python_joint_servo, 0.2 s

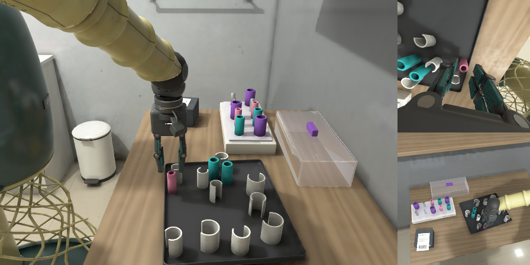R joints 144 48 30 133 108 58 -20, 532 -240 102, -1 1 -100, -99 13 1, 37. Torso joints 555. Base. Camera 488 -894 526, 15 87 -47, 99 -17 0
arm.servo_j([2.506, 0.831, 0.532, 2.329, 1.877, 1.015, -0.354])
arm.gripper.move(0.037)
torso.move(0.555)
base.move(0.000, 0.000, 0.000)

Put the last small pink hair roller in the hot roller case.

arm.servo_j([2.502, 0.830, 0.529, 2.329, 1.873, 1.012, -0.352])
